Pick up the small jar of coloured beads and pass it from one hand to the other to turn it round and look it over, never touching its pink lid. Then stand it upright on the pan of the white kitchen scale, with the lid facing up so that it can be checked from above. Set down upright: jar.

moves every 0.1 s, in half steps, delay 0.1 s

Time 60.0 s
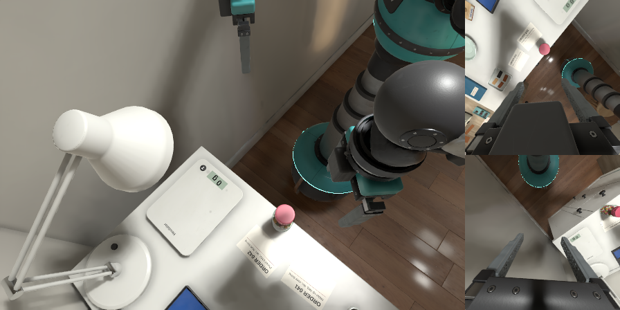C564 R500607364500600500504500400080e521546428 L535605283499600500496500600080e601552270

hold
R500500500500504500500 L500500500501502502500
R500500500500508500500 L499498498504506502500
R500500500500518500500 L497494497507514502500
R500500500500532500500 L495492494511522504500
R500500500500538500500 L493492492517528507500
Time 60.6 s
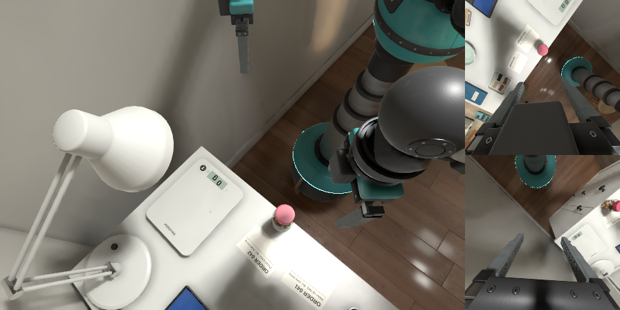C564 R500607364500600500490500400080e522545428 L534604282498600505506495600080e602552270

R500500500500540500500 L493490492518530508500
R500500500500540500500 L493490492516532510500
R500500500500540500500 L492490491516532510500
R500500500500540500500 L492490491516530510500
R500500500500540500500 L491490492516530513500
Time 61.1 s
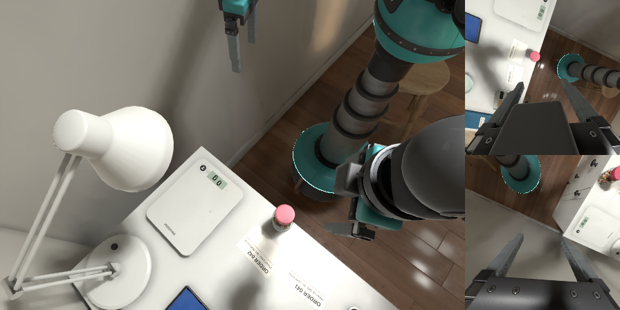C564 R500607364500600500454500411080e522544427 L532602280493597522535482592080e603554269

R500500500500538500500 L492490494515532514500
R500500500500538500500 L493488492515532514500
R500500500500540500500e505488496 L492488491514530517500
R500500500500540500500 L491490492514528517500
R502500499500540500500 L491490492514528517500
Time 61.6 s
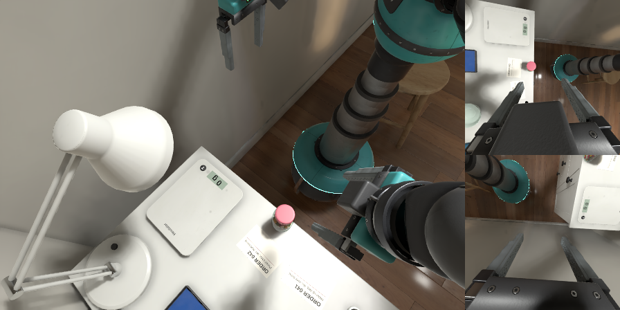C564 R500607364500600500425500434080e523542427 L530599278488592538562477575080e602557269

R500500500500540500500 L489490491513528518500
R499498498500540500500 L489490491514528519500
R500498500500538500500 L489490494513528521500
R500500500500538500500 L489490494513528521500
R500502500500540500500 L488490492514526522500
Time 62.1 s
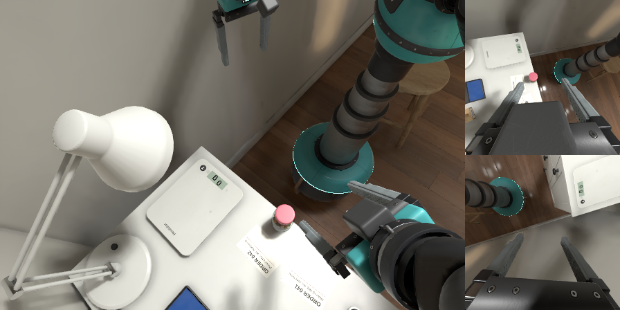C564 R500607364500600500406500466080e524540426 L527596276484583553583482553080e598562268

R500500500500540500500 L488492492514526522500
R500500500500540500500e507486496 L488492492512524524500
R500500500500540500500 L488492495511522522500
R500500500500538500500 L489494496509518519500
R500500500500532500500 L490496498506514516500
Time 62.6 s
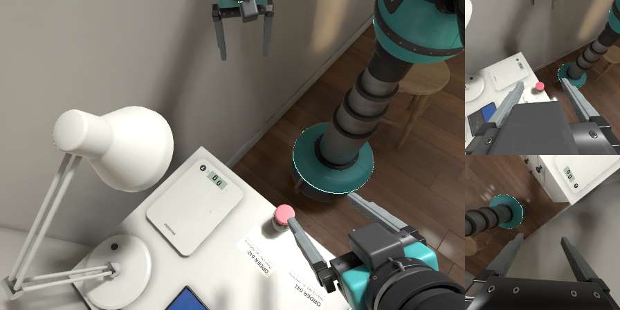C564 R500607364500600500400500503080e525538425 L524594274481573566595496532080e592567267

R500500500500522500500 L495496497504508510500
R500500500500512500500 L497498497502504506500
R500500500
hold
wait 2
R500506500 L500506500
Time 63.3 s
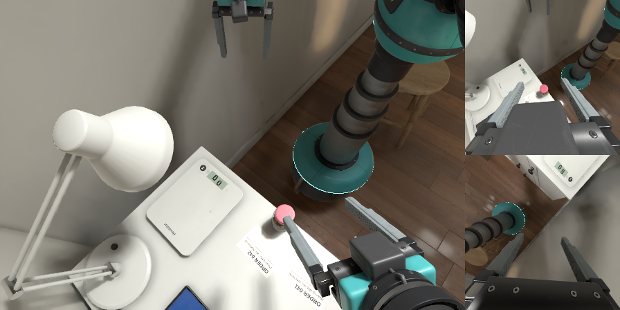C564 R500607363500600500401500514080e525537425 L523593274480571568596500528080e591568267

R500516500e500516500 L500516500e500516500
R500528500e501528502 L500528500e497532500
R500536500e501538502 L500536500e497542500
R500544500e500542500 L500544500e500542500
R500552500e497548500 L501552502e503542500
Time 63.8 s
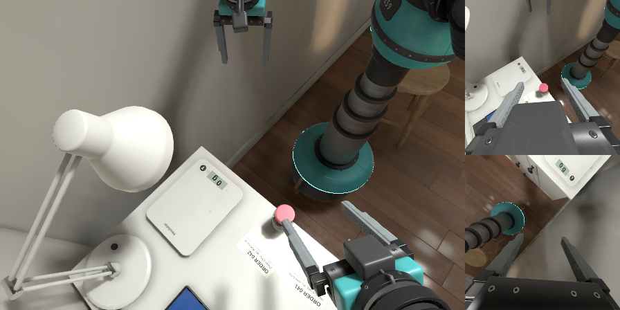C564 R500614363500600500401500514080e525545425 L523600274480571568596500528080e591575267

R500550500e497546500 L500550500e503540500
R500544500e498542501 L500544500e500538500
R500540500e500540500 L500542500e500538500
R500538500e500538500 L500538500e497540500
R500540500e500538500 L500540500e497540500
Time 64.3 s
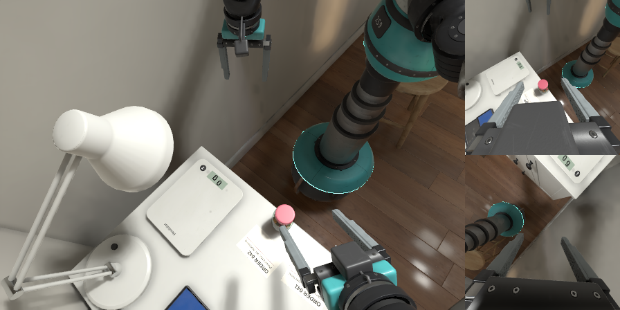C564 R500626364500600500401500514080e525557425 L523613274480571568596500528080e591586267

R500538500e500538500 L500538500e500538500
R500538500e500538500 L500538500e500538500
R500536500e500538500 L500536500e498538501
R500536500e500538500 L500536500e497538500
R500538500e500538500 L500540500e500538500
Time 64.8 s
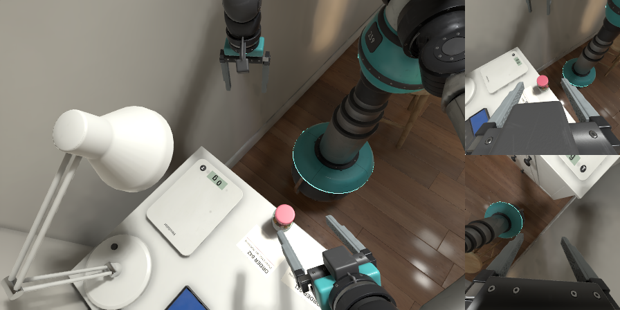C564 R500637364500600500401500514080e525567425 L523623274480571568596500528080e591597267

R500538500e500538500 L500538500e500538500
R500540500e500538500 L501538502e500538500
R500538500e500538500 L500538500e500538500
R500536500e500536500 L500536500e497538500
R500536500e500536500 L500536500e497538500
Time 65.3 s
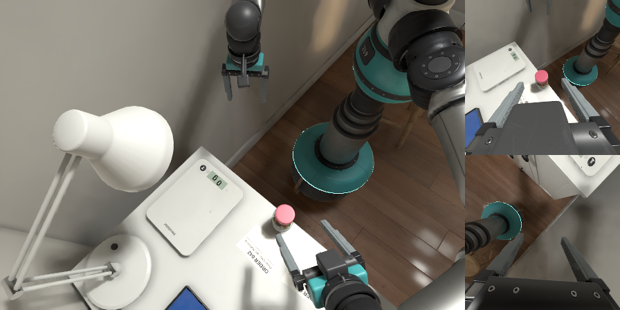C564 R500647364500600500401500514080e525577425 L523634274480571568596500528080e591607267

R500536500e500538500 L500538500e500538500
R500538500e500538500 L500538500e500538500
R500538500e500538500 L500536500e500538500
R500534500e501536502 L500534500e497538500
R500526500e503532500 L500526500e496538501
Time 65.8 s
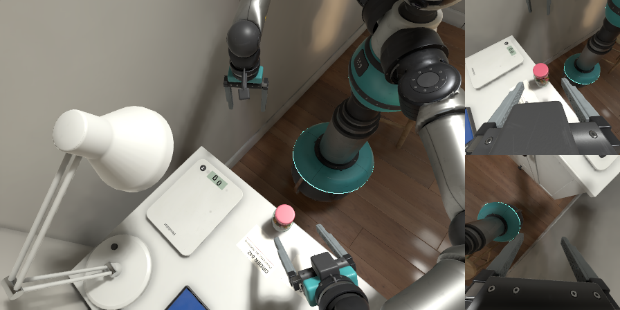C564 R500657364500600500401500514080e525588425 L523644274480571568596500528080e591617267

R500514500e503522500 L500516500e496528501
hold
hold
hold
hold
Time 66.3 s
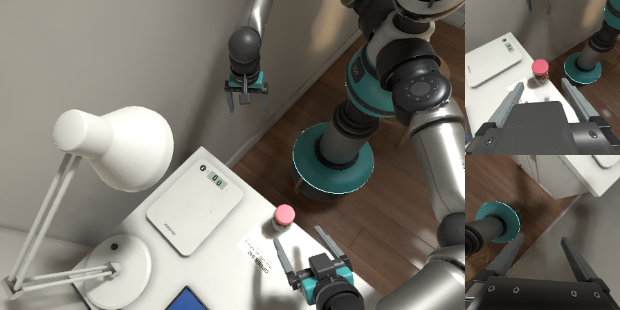C564 R500660364500600500401500514080e525590425 L523647274480571568596500528080e591621267

hold
R500502500 L498510507
L493520517
L489536530
L486546541
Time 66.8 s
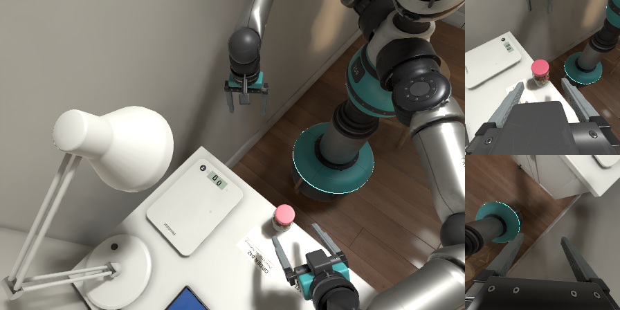C564 R500660364500600500401500514080e525590425 L522651277480571568596500528080e593620267

L487550543
L489544539
L491536532
L493528525500500500467
L493518517
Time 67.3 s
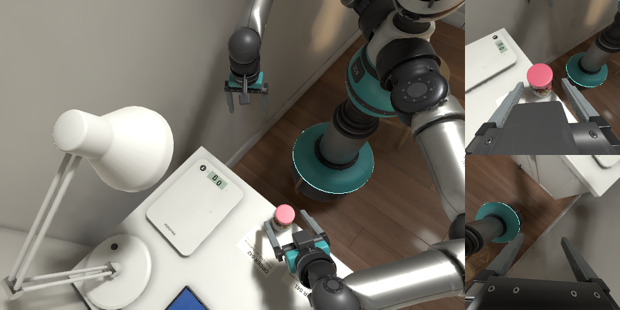C564 R500660364500600500401500514080e525590425 L519662287480571568596500528079e595620267

L496510511
L500506506
hold
hold
hold
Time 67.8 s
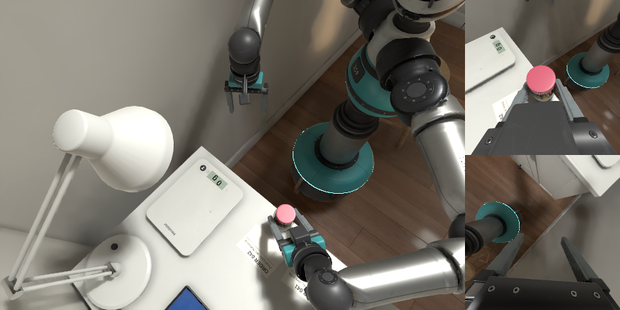C564 R500660364500600500401500514080e525590425 L518663288480571568596500528051e595620267

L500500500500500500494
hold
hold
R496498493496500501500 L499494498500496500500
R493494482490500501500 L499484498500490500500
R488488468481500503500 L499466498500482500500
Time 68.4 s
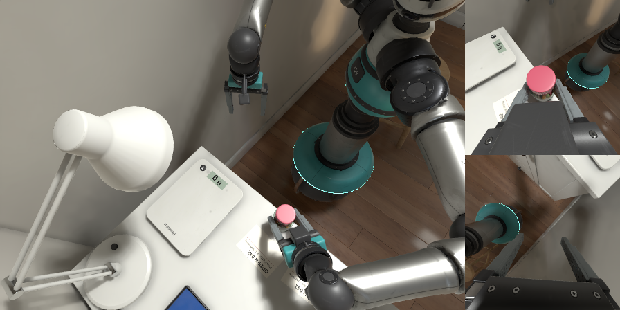C564 R499659362500600497401500514080e525591426 L518662288478571567595500531051e596619267

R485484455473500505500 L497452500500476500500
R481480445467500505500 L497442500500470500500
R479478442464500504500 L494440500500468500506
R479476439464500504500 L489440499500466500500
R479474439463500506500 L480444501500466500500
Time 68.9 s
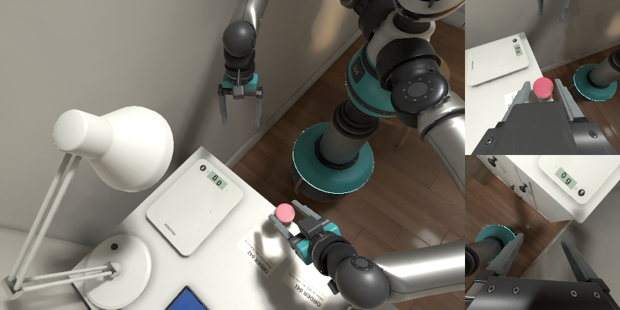C564 R494654347496595468401501514080e523594429 L517647288461571558583500556051e606612269

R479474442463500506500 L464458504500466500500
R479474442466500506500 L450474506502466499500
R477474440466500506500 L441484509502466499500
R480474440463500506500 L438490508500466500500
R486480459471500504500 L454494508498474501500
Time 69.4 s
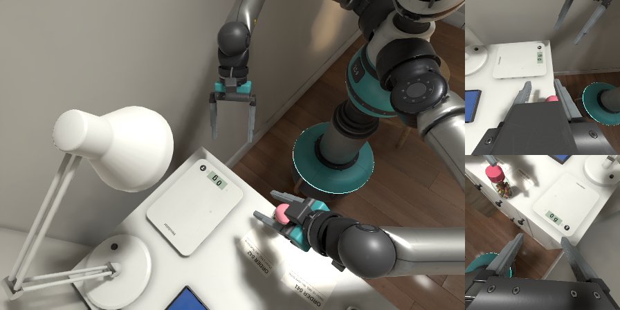C564 R489647331492578438401500514080e521601430 L504639290445571543561500579047e603611269

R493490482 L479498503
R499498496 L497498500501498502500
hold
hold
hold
